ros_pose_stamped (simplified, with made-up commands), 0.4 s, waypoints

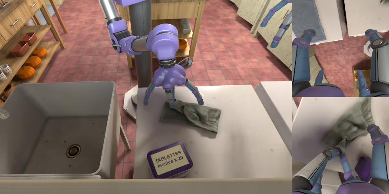R 685 -271 87, 26 0 -97, 71 -68 19, 0, tips 0 -12 182, 116 0 177, 1 7 182, -116 0 177. L 790 221 288, 10 10 -99, 2 -99 -10, 195, tips 0 110 179, 110 0 179, 0 -110 179, -110 0 179. Camera 994 -575 643, -55 32 -77, 54 84 -4
right_pose: {position: {x: 0.6849, y: -0.2707, z: 0.0866}, orientation: {x: 0.909, y: 0.395, z: 0.120, w: 0.050}}
right_gripper: {position: 0.0000}
right_thumb: {thumb_x: 0.0000, thumb_y: -0.0115, thumb_z: 0.1824}
right_index: {index_x: 0.1160, index_y: 0.0000, index_z: 0.1768}
right_middle: {middle_x: 0.0013, middle_y: 0.0069, middle_z: 0.1824}
right_ring: {ring_x: -0.1155, ring_y: 0.0000, ring_z: 0.1769}
left_pose: {position: {x: 0.7895, y: 0.2211, z: 0.2884}, orientation: {x: -0.997, y: -0.007, z: -0.051, w: 0.052}}
left_gripper: {position: 0.1954}
left_thumb: {thumb_x: 0.0000, thumb_y: 0.1098, thumb_z: 0.1788}
left_index: {index_x: 0.1099, index_y: 0.0000, index_z: 0.1788}
left_middle: {middle_x: 0.0000, middle_y: -0.1099, middle_z: 0.1788}
left_ring: {ring_x: -0.1099, ring_y: 0.0000, ring_z: 0.1788}

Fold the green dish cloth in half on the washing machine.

right_pose: {position: {x: 0.6819, y: -0.2749, z: 0.0879}, orientation: {x: 0.959, y: 0.265, z: 0.092, w: 0.025}}
right_thumb: {thumb_x: 0.0000, thumb_y: 0.0059, thumb_z: 0.1726}
right_index: {index_x: 0.1158, index_y: 0.0000, index_z: 0.1769}
right_middle: {middle_x: 0.0000, middle_y: -0.0133, middle_z: 0.1719}
right_ring: {ring_x: -0.1154, ring_y: -0.0001, ring_z: 0.1769}
left_pose: {position: {x: 0.7895, y: 0.2211, z: 0.2885}, orientation: {x: -0.997, y: -0.007, z: -0.051, w: 0.052}}
